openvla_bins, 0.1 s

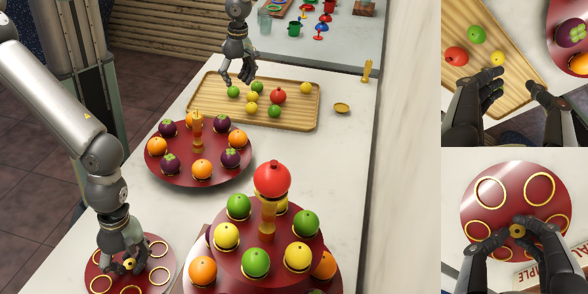R -204 259 893, 2 76 65, 76 -43 48, 23, tips 0 -16 143, 23 6 144, 0 25 146, -23 6 144. L 52 -214 1282, 0 78 63, -85 33 -40, 38, tips 0 29 145, 23 -26 147, 0 -27 147, -23 -27 146. Base. Camera 1585, 0 -78 -63

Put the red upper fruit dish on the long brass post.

128 127 126 128 128 128 16 128 128 128 128 128 128 128 128 128 128 128 128 128 128 128 128 128 128 78 128 128 128 128 128 128 128 128 128 128 128 128 128 128 128
